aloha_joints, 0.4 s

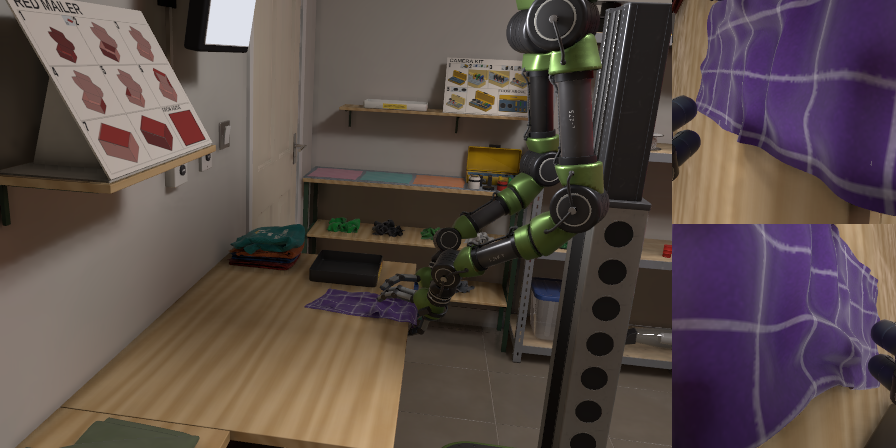R joints -20 -17 74 21 -42 -14, 385 -60 -1, 73 43 -52, 58 1 82, 105, tips 0 -62 146, 12 60 147, -12 61 147. L joints -25 -19 78 18 -42 -5, 381 48 13, 75 -41 -52, -58 -1 -82, 105, tips 0 62 145, 12 -60 147, -12 -60 147. Torso joints 798. Base. Camera 295 1584 678, 16 -95 -27, -98 -18 4
[-0.429, -0.326, 1.368, 0.316, -0.737, -0.087, 0.83, 0.000, 0.062, 0.145, 0.012, -0.060, 0.147, -0.012, -0.060, 0.147, -0.348, -0.300, 1.299, 0.366, -0.727, -0.236, 0.83, 0.000, -0.062, 0.146, 0.012, 0.060, 0.147, -0.012, 0.061, 0.147, 0.798, 0.000, 0.000, 0.000]

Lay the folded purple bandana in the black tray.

[-0.435, -0.343, 1.400, 0.309, -0.750, -0.073, 0.84, 0.000, 0.062, 0.145, 0.012, -0.061, 0.147, -0.012, -0.061, 0.147, -0.358, -0.333, 1.368, 0.349, -0.756, -0.207, 0.84, 0.000, -0.062, 0.146, 0.012, 0.061, 0.147, -0.012, 0.061, 0.147, 0.798, 0.000, 0.000, 0.000]
